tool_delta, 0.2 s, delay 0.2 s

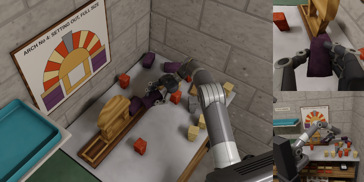R 87 1229 965, -71 66 -25, -47 -18 87, 52, tips 0 -36 175, 30 22 175, 0 39 179, -30 33 178. Base. Camera 1376, 0 77 64, 100 1 0

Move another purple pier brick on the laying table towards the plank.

R502416536523520479485t500521494i500500500m500481496r500489498 B500500500
